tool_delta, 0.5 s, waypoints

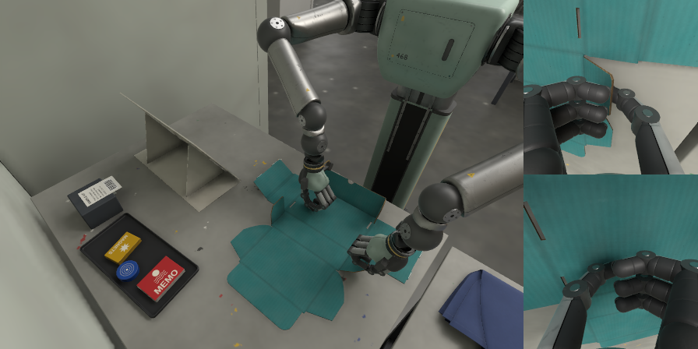R 145 767 611, 4 97 -22, 76 -18 -63, 0, tips 0 3 142, 23 11 108, 0 12 109, -23 11 108. L 260 743 389, -22 96 19, 72 29 -63, 0, tips 0 1 145, 23 -11 108, 0 -11 108, -23 -11 108. Base. Camera 1583, -2 71 71, 100 3 0

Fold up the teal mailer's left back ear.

R503494519502501500526t500465512i500500500m500501501r500500500 L504437487485501500500t500498499i500500500m500500500r500500500 B500500500
